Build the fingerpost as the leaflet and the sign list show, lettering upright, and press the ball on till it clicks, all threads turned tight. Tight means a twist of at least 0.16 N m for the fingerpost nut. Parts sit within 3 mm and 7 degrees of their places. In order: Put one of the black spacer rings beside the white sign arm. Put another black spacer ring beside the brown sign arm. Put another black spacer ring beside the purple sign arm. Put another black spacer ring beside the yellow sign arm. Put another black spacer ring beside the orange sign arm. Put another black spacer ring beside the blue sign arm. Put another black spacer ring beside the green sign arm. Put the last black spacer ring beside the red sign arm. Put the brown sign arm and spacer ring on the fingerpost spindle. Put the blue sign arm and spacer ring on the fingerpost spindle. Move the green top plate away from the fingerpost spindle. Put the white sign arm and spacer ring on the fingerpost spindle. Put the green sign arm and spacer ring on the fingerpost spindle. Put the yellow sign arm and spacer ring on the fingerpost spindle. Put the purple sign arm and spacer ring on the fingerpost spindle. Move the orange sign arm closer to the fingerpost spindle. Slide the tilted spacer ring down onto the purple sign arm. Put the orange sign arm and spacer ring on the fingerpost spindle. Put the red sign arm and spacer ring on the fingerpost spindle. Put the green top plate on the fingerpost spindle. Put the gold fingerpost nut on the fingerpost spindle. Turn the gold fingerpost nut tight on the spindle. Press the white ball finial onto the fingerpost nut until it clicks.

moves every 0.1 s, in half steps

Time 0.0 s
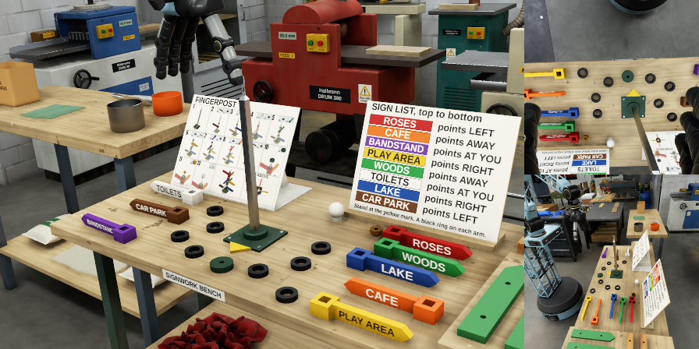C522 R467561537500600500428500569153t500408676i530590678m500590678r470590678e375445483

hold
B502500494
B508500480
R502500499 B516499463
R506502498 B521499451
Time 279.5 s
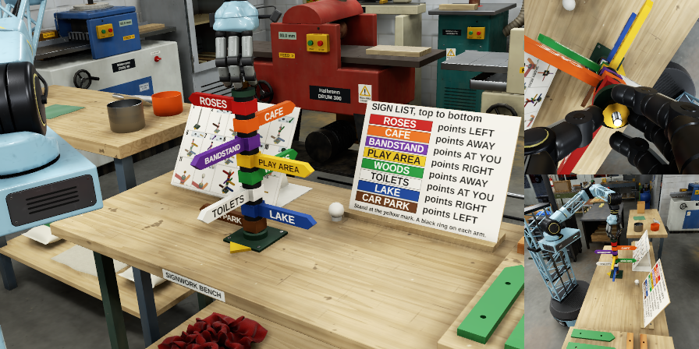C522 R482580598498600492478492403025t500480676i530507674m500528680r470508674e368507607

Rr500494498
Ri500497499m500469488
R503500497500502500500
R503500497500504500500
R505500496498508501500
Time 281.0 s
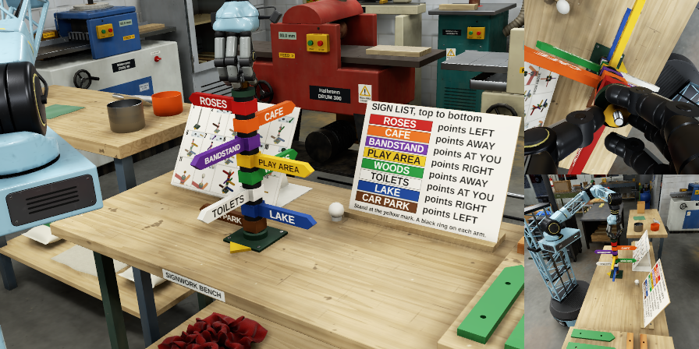C522 R482580599497600493467492406024t500481676i530502673m500528680r470503673e369509608

R503500497500510500500
R502500495499510498500
R504500494497508499500
R504500494498506501500
hold
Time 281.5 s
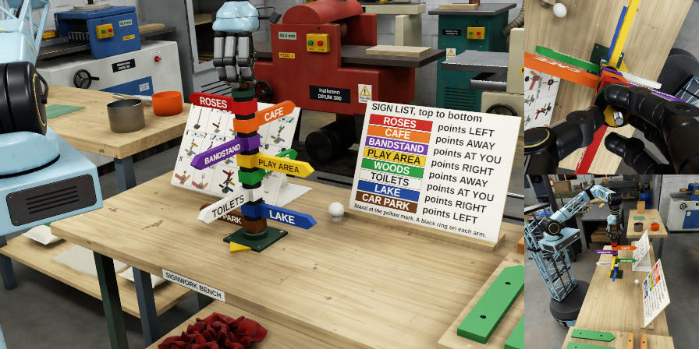C522 R483580599497600493461492408024t500481676i530501672m500527680r470503673e369510608

hold
R501500497500500500500
hold
R501500497
Ri500502501m500468487
R500500500500500500500
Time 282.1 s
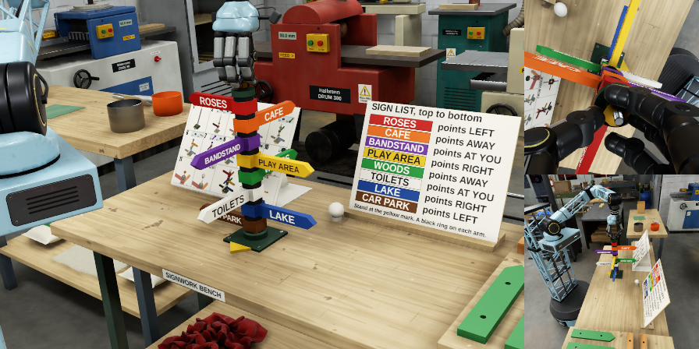C522 R482580599496600494461493408023t500481676i530501672m500527680r470503673e369510608

hold
hold
hold
R501500497t500522490m500473490
R503500497499502503500t500511496i500501500m500484495
R504498494t500499500i500501500m500499500
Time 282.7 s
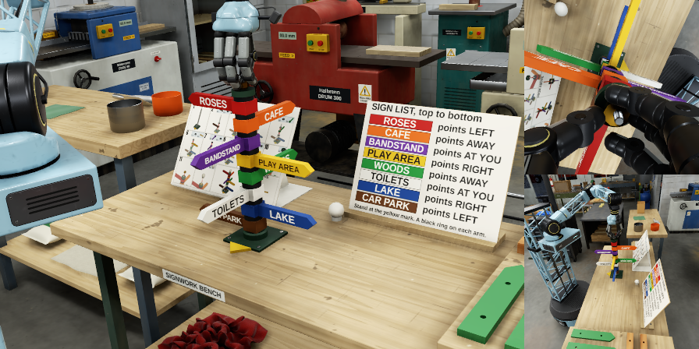C522 R482580599496600494461493408024t500481676i530501672m500528680r470503673e370509608

R504498494499502503500m500501500r500501500
Rt500499500
Ri500502500m500501499r500502500
Rt500499499i500503500m500501499r500503500
Rt500496499i500508501m500505499r500508501
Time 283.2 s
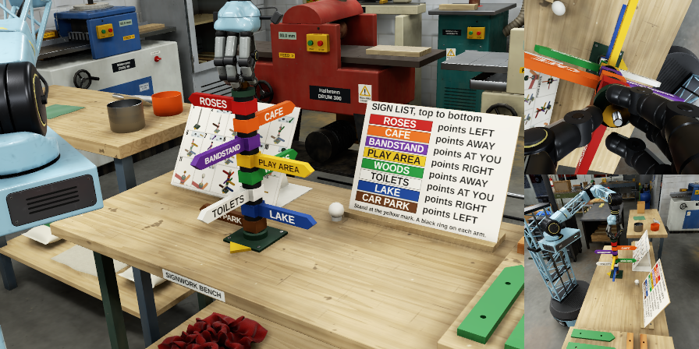C522 R483580598495600493461492408029t500478677i530503672m500530680r470505673e371509608

R503496497t500492499i500518504m500506499r500517503
R516482485t500487499i500522505m500507499r500521504
R532472473500498500500t500488500i500522504m500507499r500521504
R560496454500492500500t500488500i500519502m500509499r500518502e559490499
R579536444502488499500t500489500i500516501m500510499r500515501e581506506
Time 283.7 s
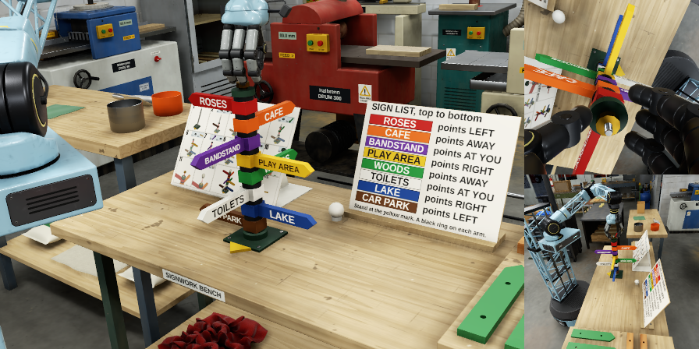C522 R490577593495600493463492407051t500465676i530529677m500539678r470530677e378506607

R589570452502486499500t500489500i500515501m500511500r500514501e592520510
R585586466502484499500t500488500i500513500m500511500r500513500e587526510
R577598488503484497500i500510500r500510500e577540511
R570604510503482497500m500503500e565552514
R560606533503482497500e552554514
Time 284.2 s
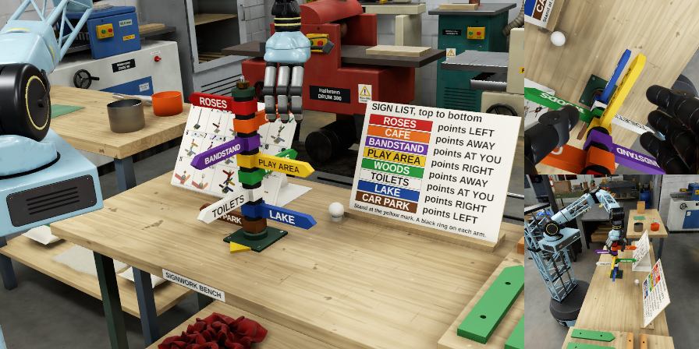C522 R511599587496600494477494403078t500451676i530547678m500552678r470547678e401515610

R551606549505480496500t500499500m500498500e540556515
R544606560505480496500m500497500e535560514
R542606565505480496500m500497500e533564513
R541604568505482496500m500497500e534564511
R538604567505482496500e535564508
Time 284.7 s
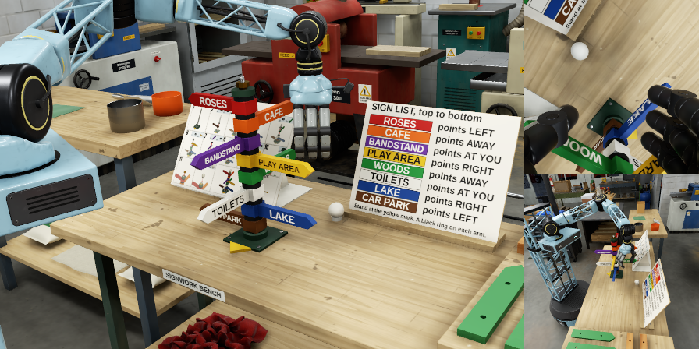C522 R523627602498600497494496400076t500451676i530548678m500549678r470548678e413531613

R539606562505482496500e538566505
R543610557506482498500e545570500
R544612549506484498500e550572496
R541610540504486499500e547570493
R528594528503490497500e537562495
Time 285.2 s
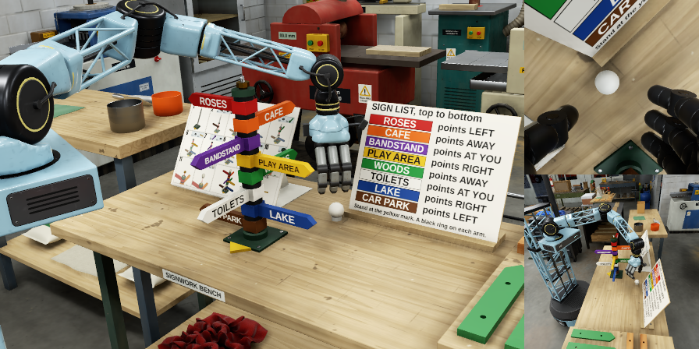C522 R535655615499600499509499400075t500451676i530548678m500548678r470548678e426550613

R517574517503494497500e522546496
R507542508
hold
R498500501502500499500
hold
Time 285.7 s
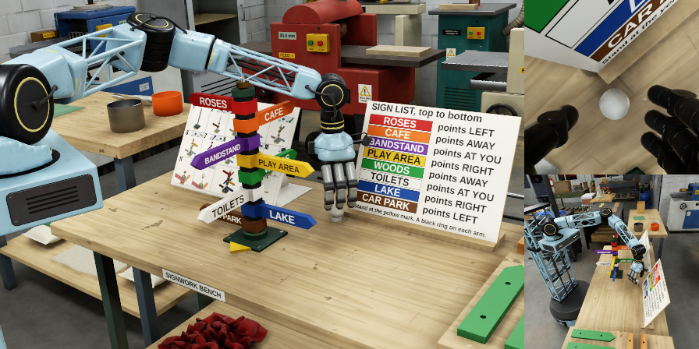C522 R537665618500600500511500401075t500451676i530548678m500548678r470548678e429556612

hold
Re507476495
R500500500e519450488
Re528440483
Re529440480
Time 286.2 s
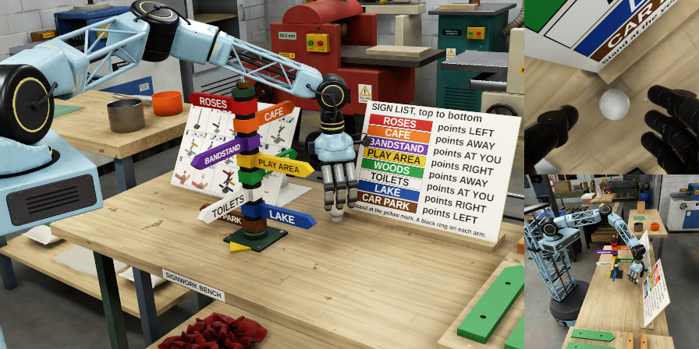C522 R537665618500600500511500401075t500451676i530548678m500548678r470548678e432548610

R500500500e528444479
Re529444476
Re529452476
Re532452473
Re532458473
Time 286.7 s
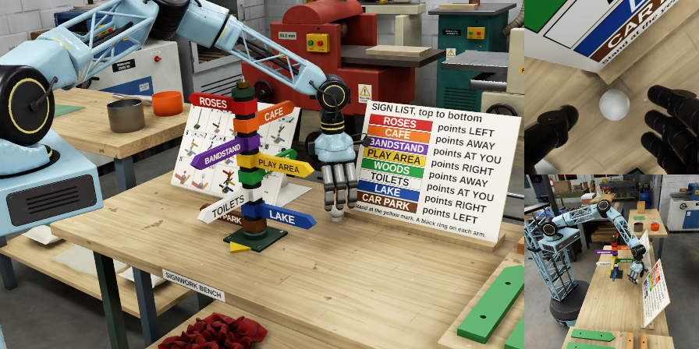C522 R537665618500600500512500401075t500451676i530548678m500548678r470548678e440534604

R501498497e532458471
Re532462471
Re533464468
Re533468468
Re529470470
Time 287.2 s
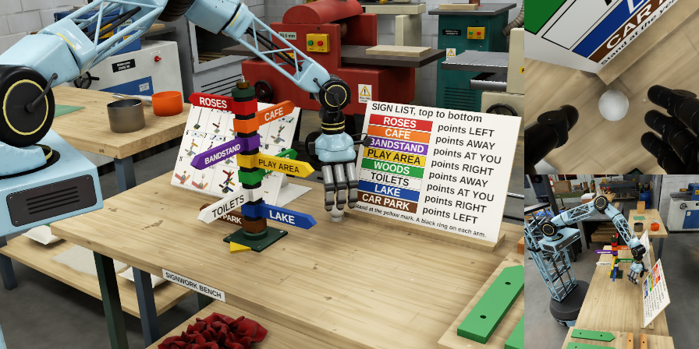C522 R537665618500600500512500401075t500451676i530548678m500548678r470548678e449525596

hold
hold
hold
hold
hold
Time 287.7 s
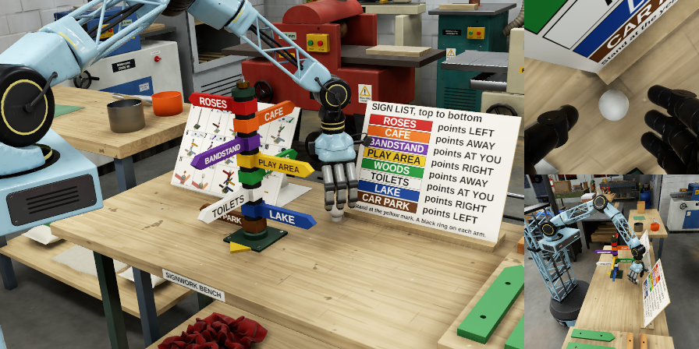C522 R537665618500600500512500401075t500451676i530548678m500548678r470548678e451523594

R499514498t500503500i500497500m500497500r500497500
R499526496t500507500i500493500m500493500r500493500
R499532496t500510500i500490500m500490500r500490500
R500528500t500512500i500489500m500489500r500489500
R498520501t500512500i500488500m500488500r500488500
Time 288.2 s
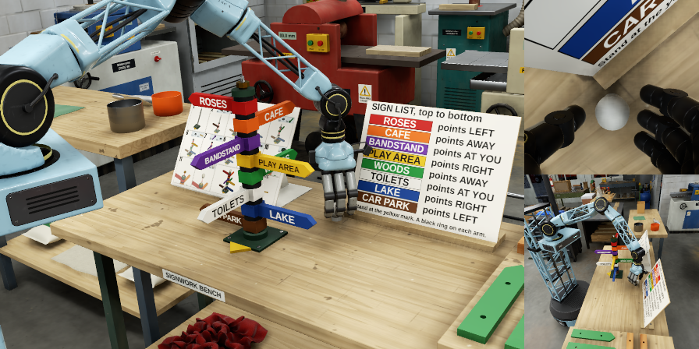C522 R537672617500600500512500401055t500460676i530538678m500538678r470537678e453526594

R500512500t500512500i500488500m500488500r500488500
R500504500t500512500i500488500m500488500r500489500
Rt500504500i500498500m500498500r500498500
Rt500507498i500498499m500497499r500498499
Rt500517494i500494498m500491497r500494498
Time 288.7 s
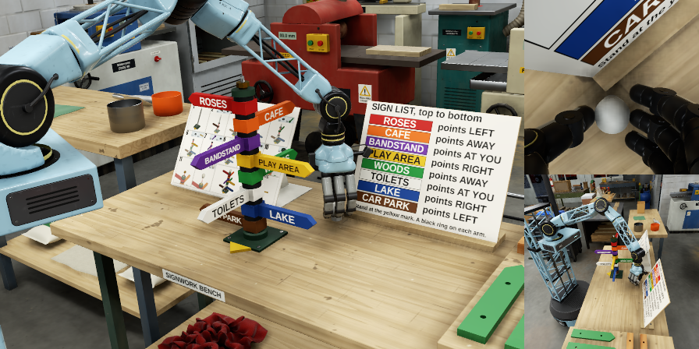C522 R537673617500600500512500401037t500470676i530527677m500530678r470528677e453527594

Rt500527489i500487496m500484495r500487496
R500494500t500524490m500483495
R499468496t500522491i500490497m500477493r500490497
R495436493t500518493i500494499m500471492r500494499
R482404481t500517494
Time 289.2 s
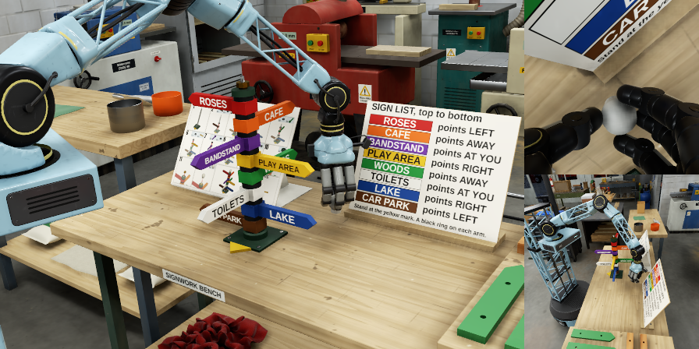C522 R536664616500600500512500401034t500479673i530513674m500536679r470513673e451522594

R470388471m500469491
R460382462t500516494
R456384457t500515495m500474493r500501501
R454384458t500513496i500501501m500477495
R455384459t500512496i500502501r500502501
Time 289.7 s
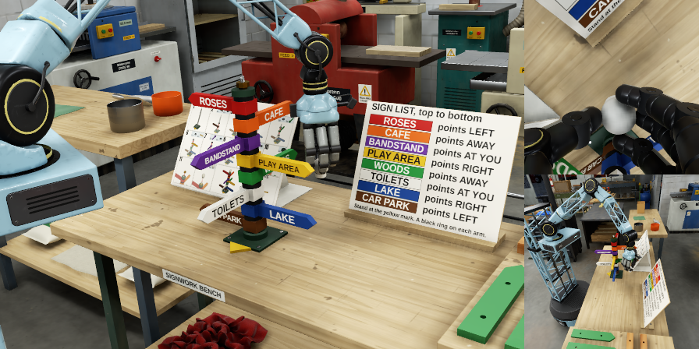C522 R525633606501600501512501401034t500478674i530513674m500535680r470513674e438494586

R456382463t500511497m500476494r500502501
R455382466t500510497m500478495r500502501e434418461
R456380468t500507498i500502501m500480495r500503501e431422460
R455380470t500507498i500503501
R455380470t500506498m500482495r500503501
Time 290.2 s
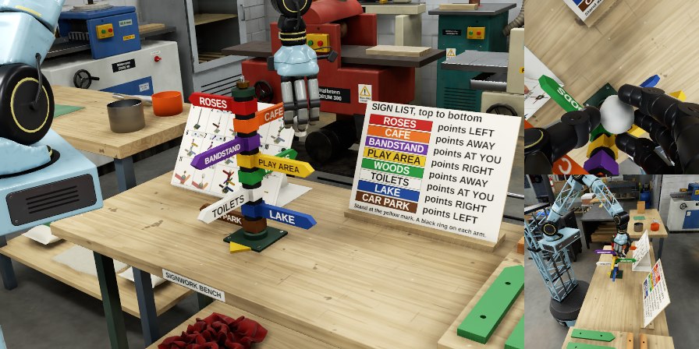C522 R513602597501600501512501401035t500476675i530516675m500534680r470516675e421471574

R453380471t500506498i500503501
R448382475t500506498m500481495r500502501
R445384478t500507498m500480495
R440386482t500509498
R430392490
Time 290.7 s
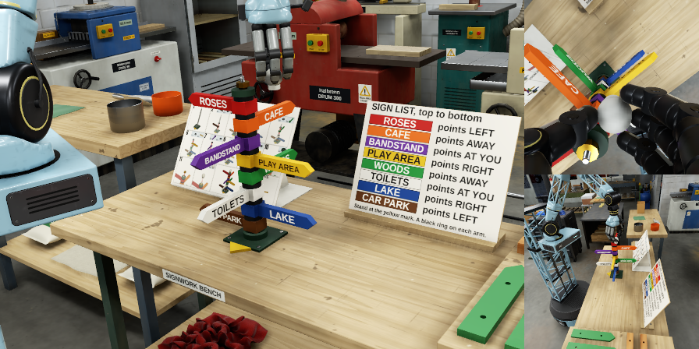C522 R499572591501600501512501401035t500473676i530518676m500531679r470518676e404453555

R416414504
R406442518
R414478526t500510497m500485496
R434506529
R463516520t500509497
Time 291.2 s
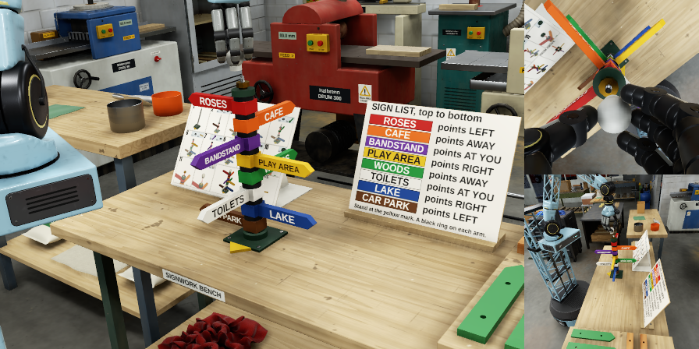C522 R478563596501600500512500401035t500473676i530518676m500531679r470518676e391444539

Rr500501500
R498500501i500501500
Rm500484495
hold
R510502503
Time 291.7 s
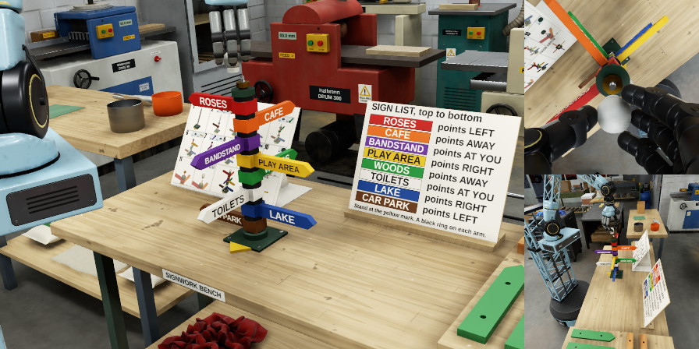C522 R478564597500600500512500401035t500473676i530519676m500531679r470519676e390445540

R520506503
R523510504t500511497i500499500m500483495r500499500e505512526
R517512504e502512523
R507508502
hold
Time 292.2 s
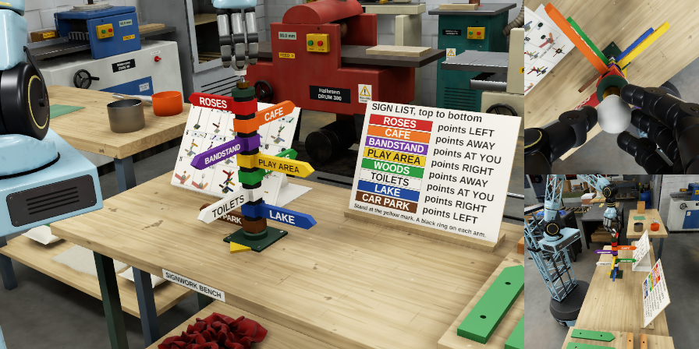C522 R482566598500600500512500401035t500473676i530518676m500531679r470518676e392447545

hold
hold
Rt500509497i500501500m500484496
R500504500
R500508500
R500510500
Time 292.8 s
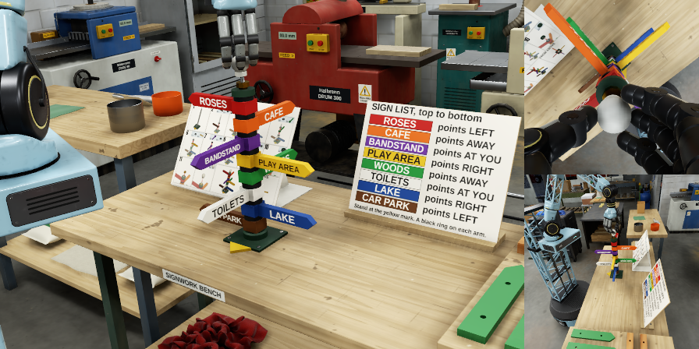C522 R482567598500600500512500401035t500473676i530518676m500531679r470518676e392447545

R500510500
R499514498
R500518500t500511497i500499500m500483495
R502522499t500512497i500498500r500499500
R502524499t500517494m500486497r500498499
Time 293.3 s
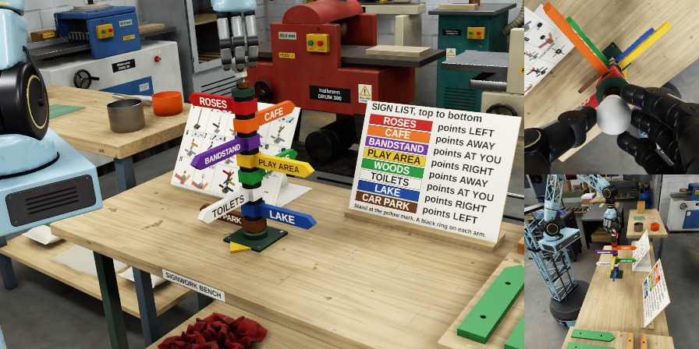C522 R481568598500600500512500401035t500472676i530518676m500530678r470518676e392448546

R502500499t500518494i500498499m500485497
hold
Rt500515495m500481496
hold
hold
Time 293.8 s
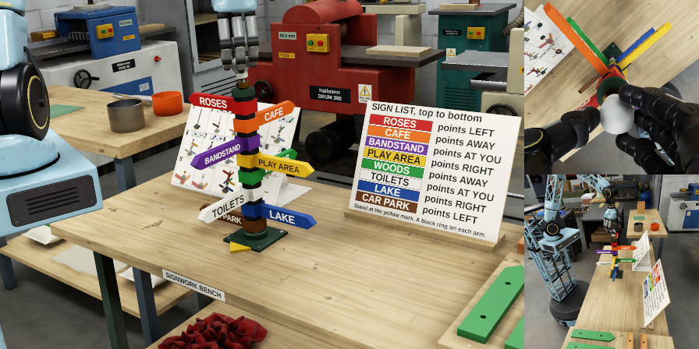C522 R482568598500600500512500401035t500476675i530516675m500534680r470516676e392448546

hold
Rt500511497i500501501
R501502497500502500500t500510497m500481495r500501501
R501504497t500509497
R499506498t500509497i500501500m500482495
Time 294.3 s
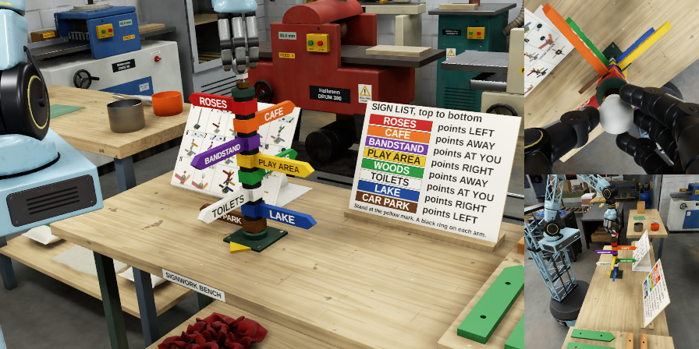C522 R482568598500600500511500401035t500475675i530517676m500533680r470517676e392448546

R499506498t500508497i500501500m500484495r500501500
R499506498m500483495r500501500
R501504497
R502504499t500510497
R500504500t500512497i500499500m500483496r500499500
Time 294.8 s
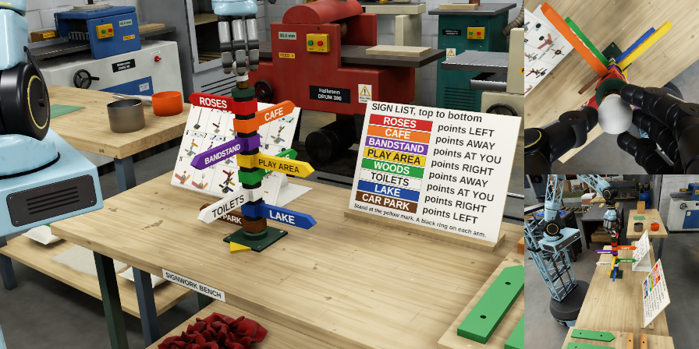C522 R482570598500600500511500401035t500474676i530518676m500532679r470518676e393448546

R499504498t500513496
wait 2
R499504498
hold
R500506500t500511497i500501500
R500506500
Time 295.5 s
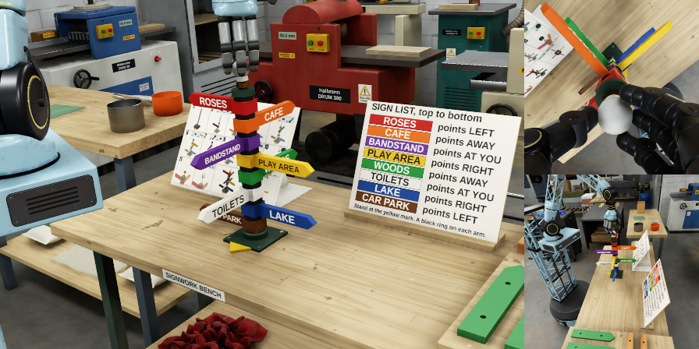C522 R482570598500600500511500401035t500474676i530517676m500532679r470517676e393448547

hold
hold
hold
R500506500
hold
hold
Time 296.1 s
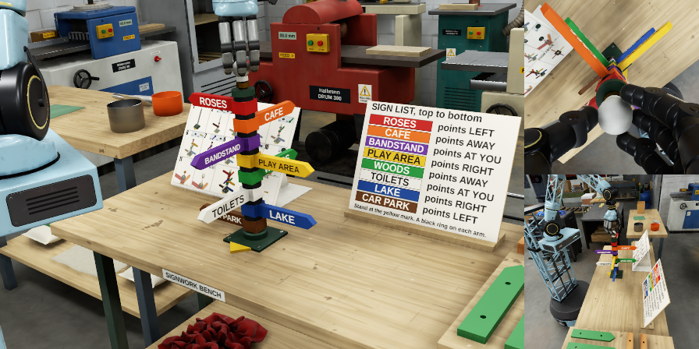C522 R482570598500600500511500401035t500474676i530518676m500532679r470517676e393448547

R497502499
R500502500
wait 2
R500504500
R500506500
hold
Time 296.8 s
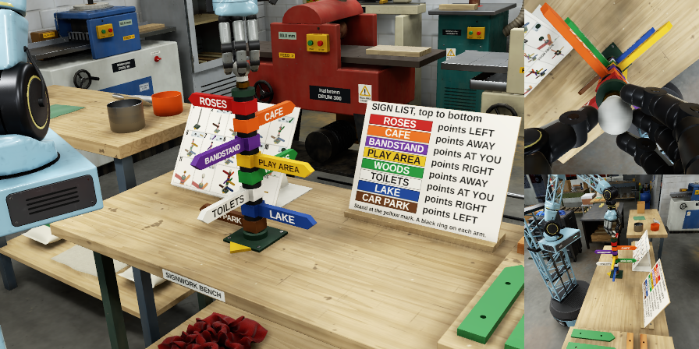C522 R482570598500600500511500401035t500474676i530518676m500532679r470517676e393448547

R497504497
R499502498
hold
R500504500
R500506500
hold
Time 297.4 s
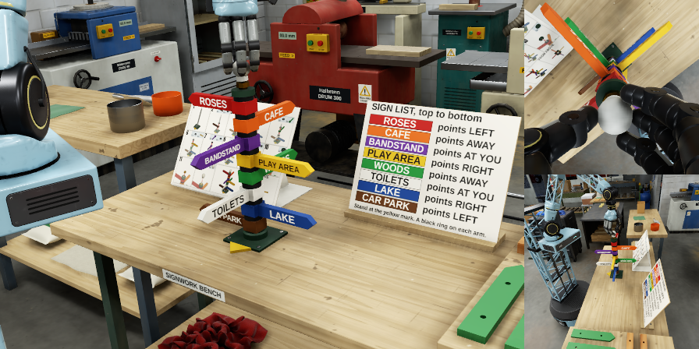C522 R482570598500600500511500401035t500474676i530518676m500532679r470517676e393448547

R497506499
R496502500
R498502501
R500504500
R500506500
